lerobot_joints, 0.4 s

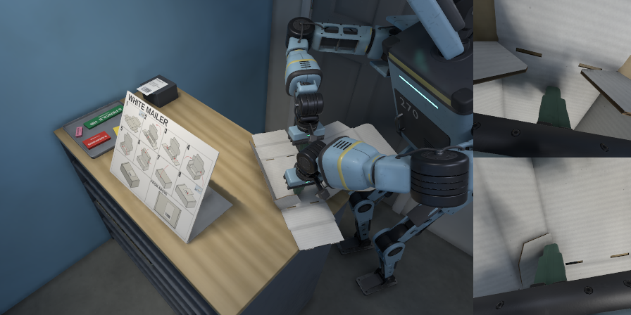R joints 121 31 -108 112 89 -69 -10, 438 -91 34, -1 9 -100, 100 0 -1, 0. L joints 128 18 -122 92 -73 48 155, 514 37 17, 1 -24 -97, 100 -1 1, 0. Torso joints 403. Base. Camera 863 635 836, -17 -69 -71, -97 26 -2
{"right_j1.pos": 121.2, "right_j2.pos": 30.7, "right_j3.pos": -108.0, "right_j4.pos": 111.9, "right_j5.pos": 88.9, "right_j6.pos": -68.7, "right_j7.pos": -9.5, "right_grip.pos": 0, "left_j1.pos": 127.9, "left_j2.pos": 18.0, "left_j3.pos": -122.0, "left_j4.pos": 92.3, "left_j5.pos": -73.2, "left_j6.pos": 48.2, "left_j7.pos": 154.6, "left_grip.pos": 0, "t1.pos": 402.9, "forward.pos": 0.0, "left.pos": 0.0, "turn_left.pos": 0.0}

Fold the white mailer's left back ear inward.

{"right_j1.pos": 121.8, "right_j2.pos": 31.2, "right_j3.pos": -106.0, "right_j4.pos": 105.4, "right_j5.pos": 92.5, "right_j6.pos": -70.9, "right_j7.pos": -17.2, "right_grip.pos": 0, "left_j1.pos": 127.3, "left_j2.pos": 17.7, "left_j3.pos": -122.1, "left_j4.pos": 92.0, "left_j5.pos": -73.2, "left_j6.pos": 48.0, "left_j7.pos": 154.3, "left_grip.pos": 0, "t1.pos": 402.4, "forward.pos": 0.0, "left.pos": 0.1, "turn_left.pos": 0.0}
